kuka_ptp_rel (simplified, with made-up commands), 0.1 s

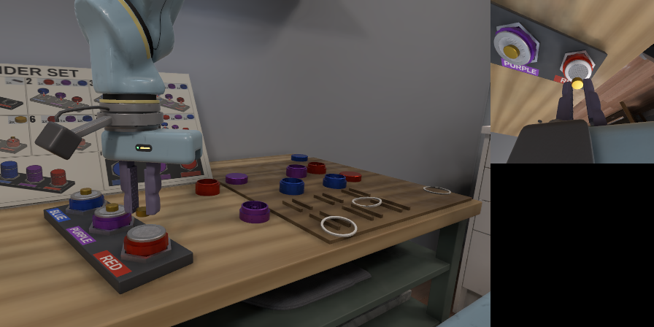R joints -57 41 -22 101 8 49 53, 446 351 78, 0 0 -100, -67 -75 0, 16. Torso joints 504. Base. Camera 73 430 206, 83 -51 -21, -52 -85 2

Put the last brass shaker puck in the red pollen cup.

PTP_REL {A1 0.10, A2 0.31, A3 0.16, A4 0.15, A5 0.32, A6 -0.53, A7 0.02}
GRIP(12.8)
